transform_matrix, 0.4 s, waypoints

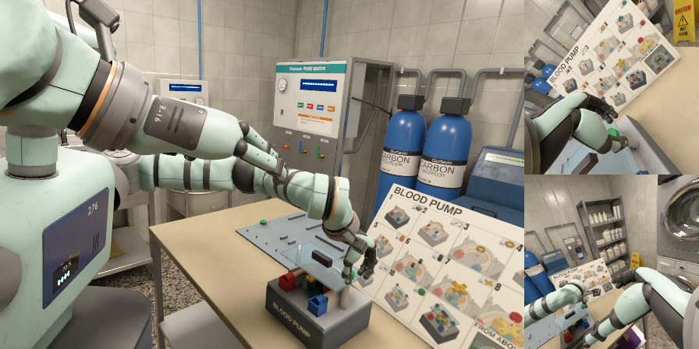R 375 -159 437, 22 80 -55, 96 -29 -4, 81, tips 13 -10 103, 18 89 104, 3 90 105. L 604 61 161, -1 1 -100, -82 -57 0, 32, tips 12 -17 105, 20 -62 105, 6 -62 105. Base. Camera 402 -474 516, 1 96 -28, 100 0 5
right matrix: 0.197 0.956 0.218 0.375 0.520 -0.290 0.803 -0.159 0.831 -0.044 -0.555 0.437; gripper: 0.081; thumb: 0.013 -0.010 0.103; index: 0.018 0.089 0.104; middle: 0.003 0.090 0.105
left matrix: 0.574 -0.819 -0.007 0.604 -0.819 -0.574 0.005 0.061 -0.009 0.003 -1.000 0.161; gripper: 0.032; thumb: 0.012 -0.017 0.105; index: 0.020 -0.062 0.105; middle: 0.006 -0.062 0.105
base: 0.000 0.000 0.000

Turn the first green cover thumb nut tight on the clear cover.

right matrix: 0.196 0.956 0.218 0.373 0.523 -0.290 0.802 -0.155 0.830 -0.043 -0.557 0.438
left matrix: 0.574 -0.819 -0.002 0.575 -0.819 -0.574 0.001 0.082 -0.003 0.001 -1.000 0.161; gripper: 0.031; thumb: 0.012 -0.018 0.104; index: 0.020 -0.061 0.105
base: 0.000 0.000 -0.001
